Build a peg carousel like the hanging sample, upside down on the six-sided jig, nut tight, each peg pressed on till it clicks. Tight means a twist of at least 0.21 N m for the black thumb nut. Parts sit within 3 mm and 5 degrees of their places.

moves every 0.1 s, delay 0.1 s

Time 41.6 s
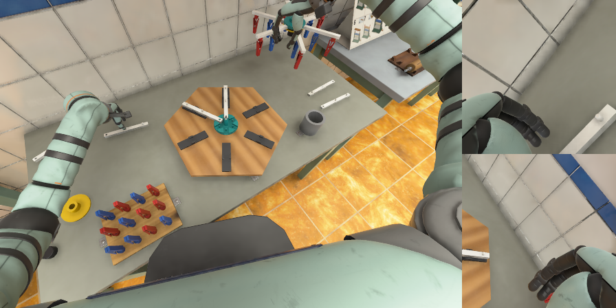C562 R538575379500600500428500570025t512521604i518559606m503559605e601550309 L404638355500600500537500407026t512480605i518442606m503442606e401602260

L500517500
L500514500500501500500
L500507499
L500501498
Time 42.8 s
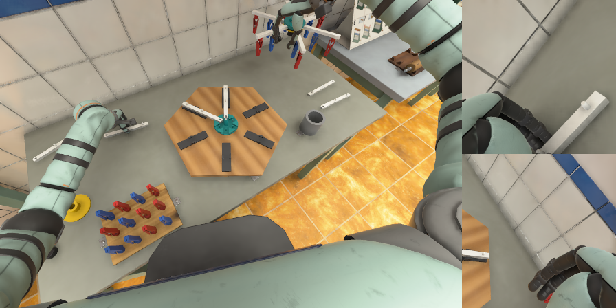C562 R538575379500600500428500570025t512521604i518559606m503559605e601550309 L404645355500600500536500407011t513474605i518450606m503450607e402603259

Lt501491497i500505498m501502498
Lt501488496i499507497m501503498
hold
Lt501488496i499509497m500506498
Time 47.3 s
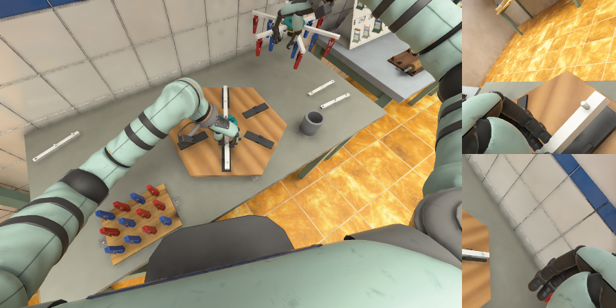C562 R537576379499600500428500570025t512521604i518559606m503559605e601550309 L499620323500600500400500499009t512473604i517451606m503451606e423597280

L498498499
hold
hold
hold
L499500498500499500500
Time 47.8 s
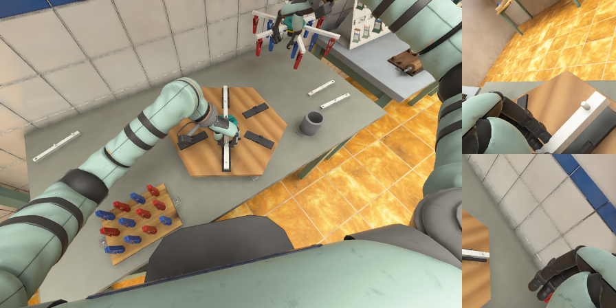C562 R537576379499600500428500570025t512521604i518559606m503559605e601550309 L499620323500600500400500499009t512473604i517451606m503451606e423597280

L498502497
L498504498
L499505499
L500506499
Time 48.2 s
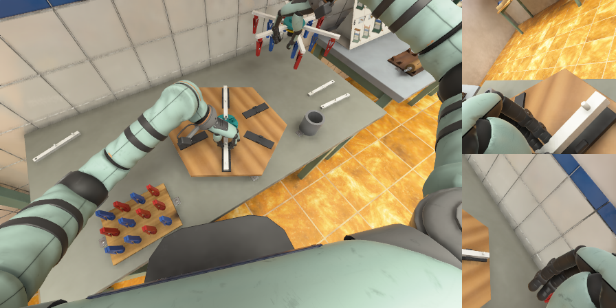C562 R537576379499600500428500570025t512521604i518559606m503559605e601550309 L498622322500600500400500498009t512473604i517451606m503451606e423598279

L499506498
L499503498
L499500499
hold
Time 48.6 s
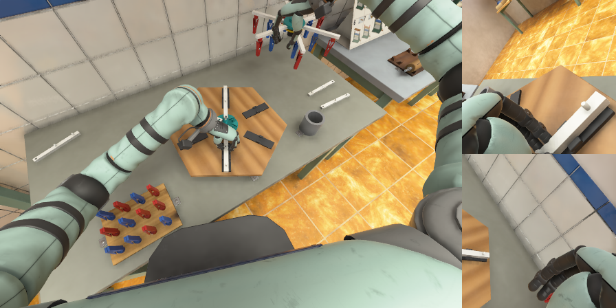C562 R537576379499600500428500570025t512521604i518559606m503559605e601550309 L498625322500600500400500498009t512473604i517451606m503451606e423599278

hold
L499499499t501491497i500505498m500503498
L499500499t500497499i500502499m500501499
Lt500501500i500499500m500499500
Lt500501500i500499500m500499500
Lt500502500i500498500m500498500
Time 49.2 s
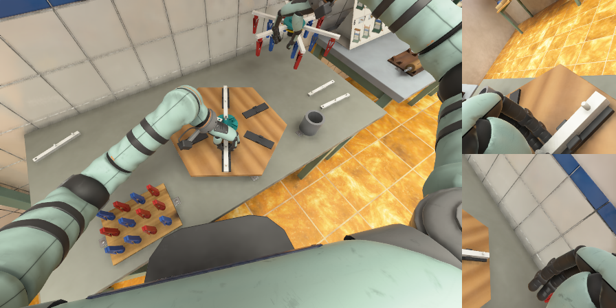C562 R537576379499600500428500570025t512521604i518559606m503559605e601550309 L498625322500600500400500498012t512474605i518450606m503449606e423599277

Lt500502500i500498500m500497500
Lt500503500i500497500m500497500
Lt500501500i500497500m500497500
Lt501500500
L499497499500499499500t501501500i500497500m500498500
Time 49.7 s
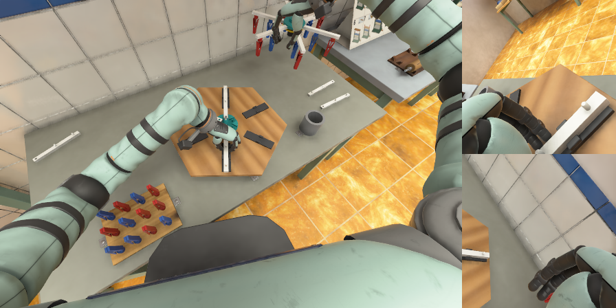C562 R537576379499600500428500570025t512521604i518559606m503559605e601550309 L498625322500600500400500498018t512477605i518446606m503446606e423599277

L498489499500497499500t501503500i500495500m500496500
L495480499500495500500i500496500
L482477500500490500500e485495500
L469480501500484500500e476497493
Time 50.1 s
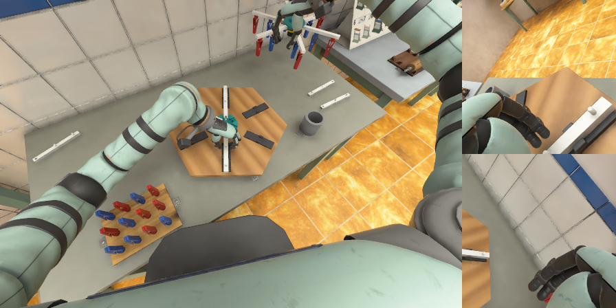C562 R537576379499600500428500570025t512521604i518559606m503559605e601550309 L496619323500600500400500491025t513479605i518442606m503442606e419598278

L461486502500482500500e471498488
L457491503500482500500e470499484
L457496503499481500500e472500481
L457498503499481500500e474500480
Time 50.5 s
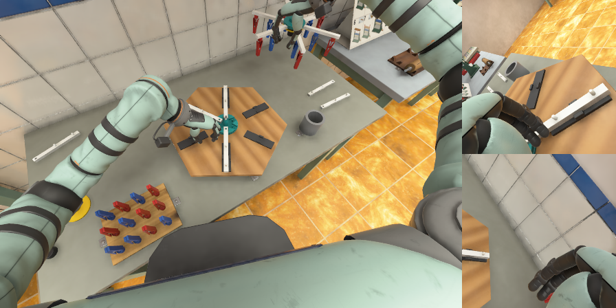C562 R537575379499600500428500570025t512521604i518559606m503559605e601550309 L479614324500600500407501464026t513480605i518441606m503441606e406597270

L457499503500482500500e476500479
L457500502500482501500e478500478
L457501503500481501500
L457502503500481500500
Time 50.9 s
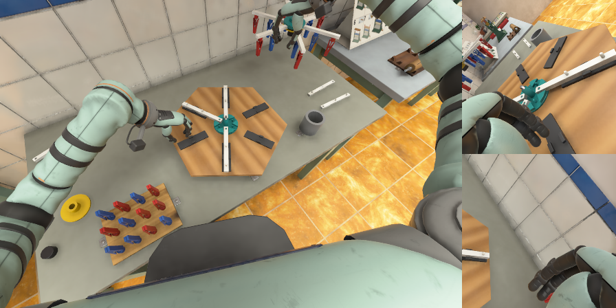C562 R538576379499600500428500570025t512521604i518559606m503559605e601550309 L460614326500600500421500439026t513480605i518441606m503441606e395597260

L457503503500482500500
L458504503500482501500e487501479
L458504503500481501500e490502480
L458504502500481501500
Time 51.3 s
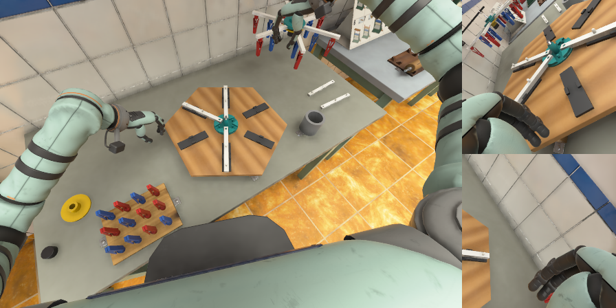C562 R538576379499600500428500570025t512521604i518559606m503559605e601550309 L443616328501600500439500421026t513480605i518441606m503441606e390597253

L458505502500481501500
L458505503500482501500
L458505503501482500500
L458506503501481500500e497502487
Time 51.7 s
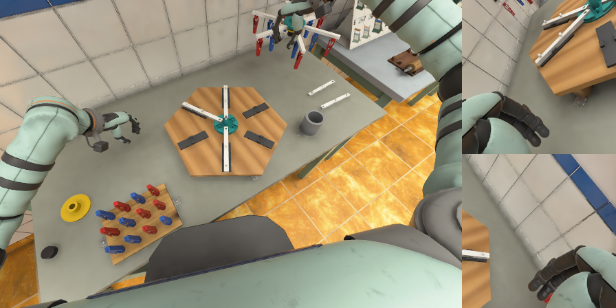C562 R538576379499600500428500570025t512521604i518559606m503559605e601550310 L422619330500600500467500406026t513480605i518441606m503441606e384596243

L458507503500481501500e499503490
L459506502500481501500e499501492
L459506503500481501500e499500494
L458507503500481501500e499501497
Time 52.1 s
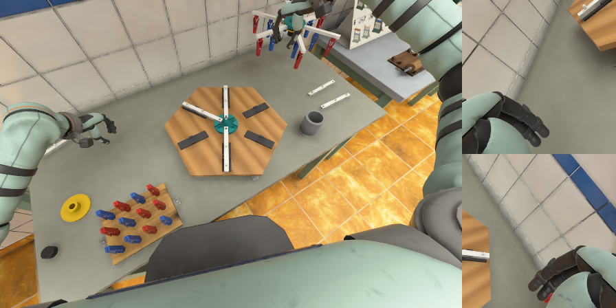C562 R538576379500600500428500570025t512521604i518559606m503559605e601550310 L403622331501600500496500400026t513480605i518441606m503441606e384596238

L458507503500481501500e500501499
L459507503500481501500
L459507503500482501500
L459508503500482501500
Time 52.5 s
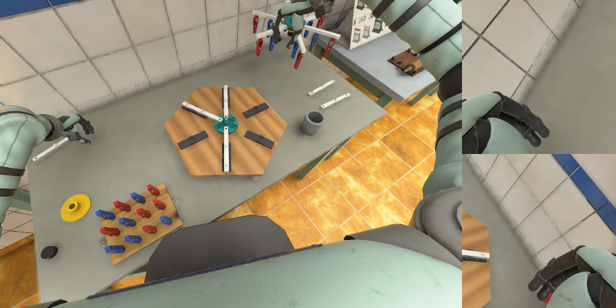C562 R538575379500600500428500570025t512521604i518559606m503559605e601550310 L384626333501600500525500403026t513480605i518441606m503441606e383596238

L459508503501481501500
L459508503501481501500
L460509503500481501500
L460509503500481501500
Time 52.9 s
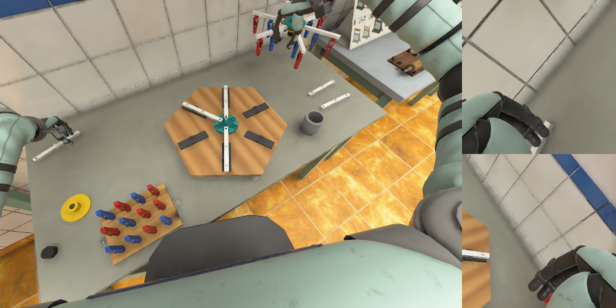C562 R538575379500600500428500570025t512521604i518559606m503559605e601550310 L365631334501600500552500414026t513480605i518441606m503441606e384596241

L463509503500482501500
L467509503500484501500
L476507502500488501500
L485505501501492501500
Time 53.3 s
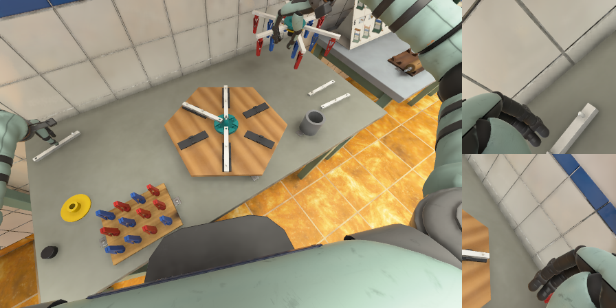C562 R538575379500600500428500570025t512521604i518559606m503559605e601550309 L349635336501600500572499430026t513480605i518441606m503441606e385594248

L493502500
hold
hold
hold
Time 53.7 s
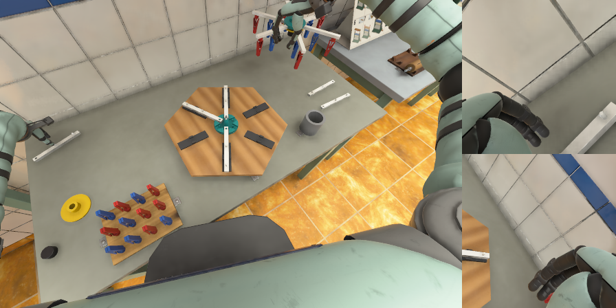C562 R538575379500600500428500570025t512521604i518559606m503559605e601550309 L346637336500600500575500434026t513480605i518441606m503441606e385594249

hold
L502499500
L503498500
L502498500
hold
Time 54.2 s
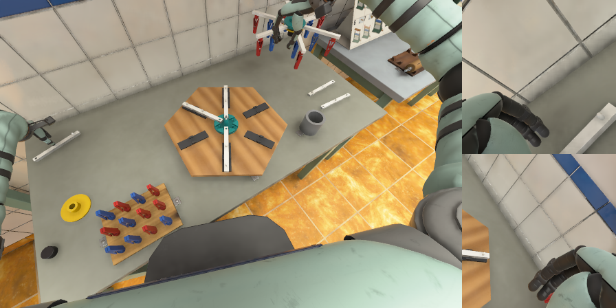C562 R538575379500600500428500570025t512521604i518559606m503559605e601550309 L347637336500600500575500434026t513480605i518441606m503441606e385594249

hold
L501507499
L501516500
L500517500
L500513500500500500500
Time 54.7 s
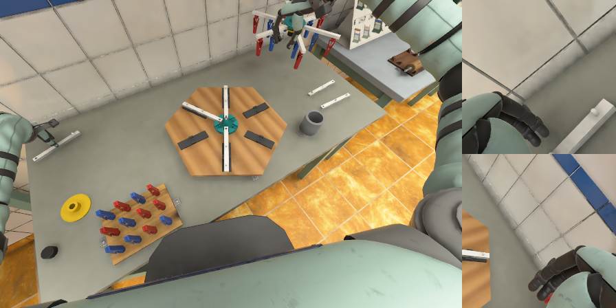C562 R538575379500600500428500570025t512521604i518559606m503559605e601550309 L347642337500600500575500434026t513480605i518441606m503441606e387595250

L501506499
L501500499
L501498499500500500500
Lt500496500i500504500m500504500
Lt500494500i500506500m500506500
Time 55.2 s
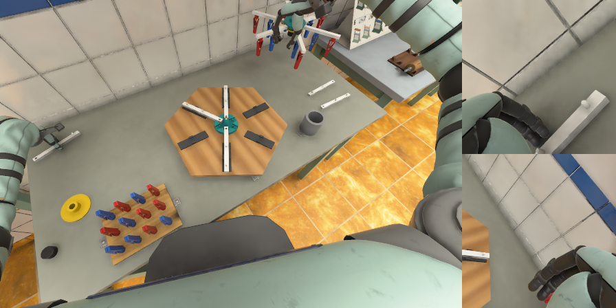C562 R538575379500600500428500570025t512521604i518559606m503559605e601550309 L347645337500600500575500434026t513480605i518441606m503441606e387595250

Lt500494500i500506500m500506500
Lt500495500i500506500m500506500
Lt500496500i500506500m500506500
L500498499t500495500i500506500m500505500
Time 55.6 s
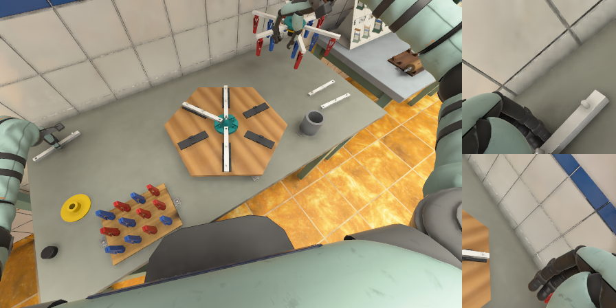C562 R538575379500600500428500570025t512521604i518559606m503559605e601550309 L347645337500600500575500434012t513474605i518449606m503449606e387595250

Lt500496499i500502499m500501499
Lt501491497i500504498m501501498
Lt501488496i499506497m501503498
hold
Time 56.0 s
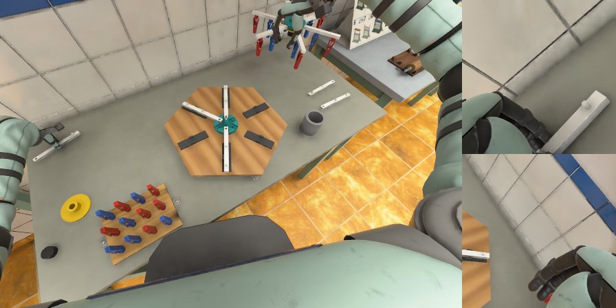C562 R538575379500600500428500570025t512521604i518559606m503559605e601550309 L347645337500600500575500434010t513472605i518450606m503449605e387595250

Lt500489496i499508497m500505498
hold
hold
L503492499500503500500
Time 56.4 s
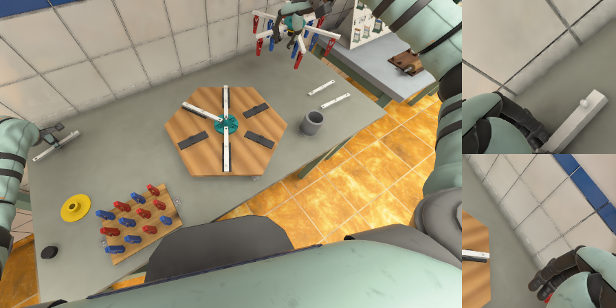C562 R538575379500600500428500570025t512521604i518559606m503559605e601550309 L347645337500600500575500434009t513472604i517450605m503450605e387595250

L507486499500506500500
L514486499500511500500
L520488498500516500500
L522489498500518500500
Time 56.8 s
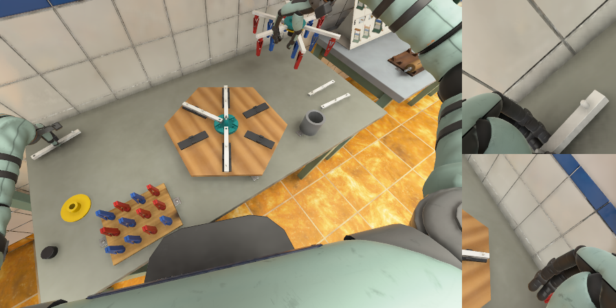C562 R538575379500600500428500570025t512521604i518559606m503559605e601550309 L351640337500600500566500425009t513472604i517450605m503450605e385595246

L523490499500518499500
L524491499500518499500
L524492499500519500500
L524492499500519499500
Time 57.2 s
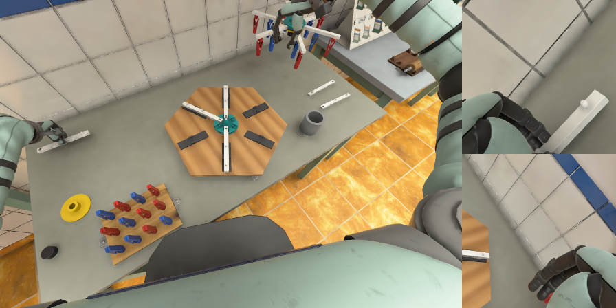C562 R538575379500600500428500570025t512521604i518559606m503559605e601550310 L361637337499600500542500409009t513472604i517450605m503450605e383595242

L524491499500518499500
L524492498500518499500
L524493498500519499500
L524492499500519500500
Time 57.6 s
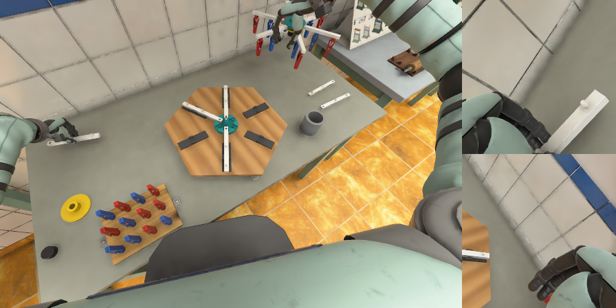C562 R538575379500600500428500570025t512521604i518559606m503559605e601550310 L372634336500600500515500401009t513472604i517450605m503450605e382594240

L524492499500518500500
L524493499500518499500
L525493499500518499500
L525493499500518499500
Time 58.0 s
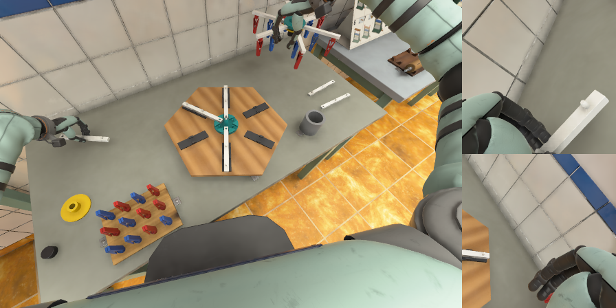C562 R538575379500600500428500570025t512521604i518559606m503559605e601550310 L383631336500600500487500401009t513472604i517450605m503450605e381593241

L524493499500519499500
L524493499500519500500
L524493499500518500500
L524493499499518500500
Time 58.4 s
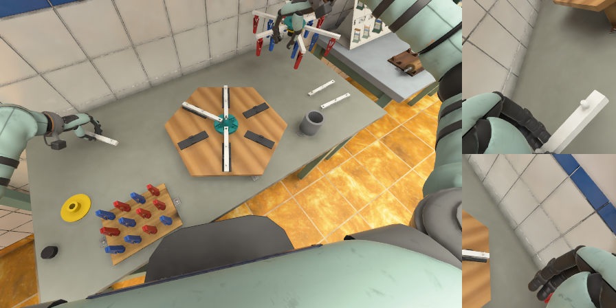C562 R538575379500600500428500570025t512521604i518559606m503559605e601550310 L393629336499600500459500409009t513472604i517450605m503450605e381592243

L525493499499518499500
L524493499500518499500
L524493499500518500500
L524494498500518500500
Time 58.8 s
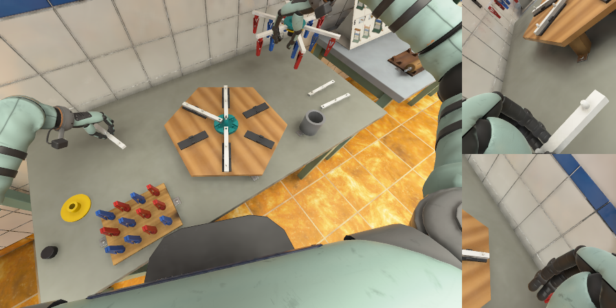C562 R538575379500600500428500570025t512521604i518559606m503559605e601550309 L404626336500600500435500424009t513472604i517450605m503450605e383591248

L524494499500518499500
L524493499500518499500
L525494499500518500500t502489497
L524494499500518500500e510500518
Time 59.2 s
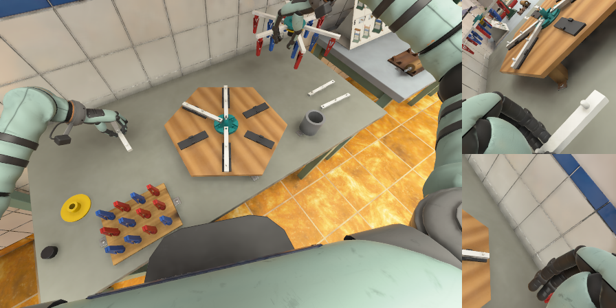C562 R538575379500600500428500570025t512521604i518559606m503559605e601550309 L415624336500600500417500445009t513472604i517450605m503450605e385590255

L524494498500518500500e511500518
L524494498500518500500e510498518
L525494499500518499500e511497520
L525494499500518499500e512497520
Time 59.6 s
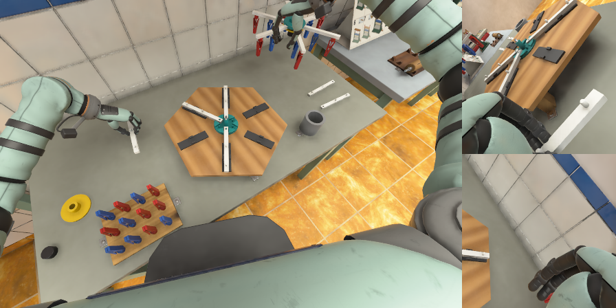C562 R538576379500600500428500570025t512521604i518559606m503559605e601550309 L426622336499600500405500470009t513472604i517450605m503450605e389589262

L524494499500518500500
L524494499500518500500
L524495498500518500500
L524495498500518500500
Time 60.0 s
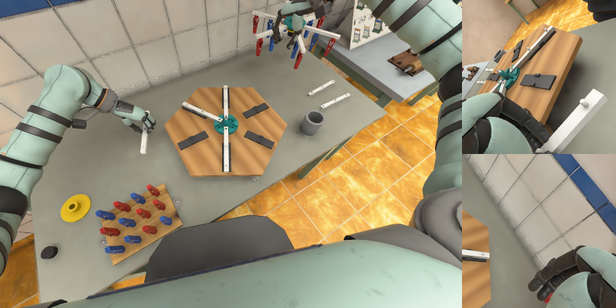C562 R538576379500600500428500570025t512521604i518559606m503559605e601550309 L437621336500600500400500498009t513472604i517450605m503450605e394588270

L524495499500518500500
L524495499500518500500
L524495498500518500500
L525495498500518500500
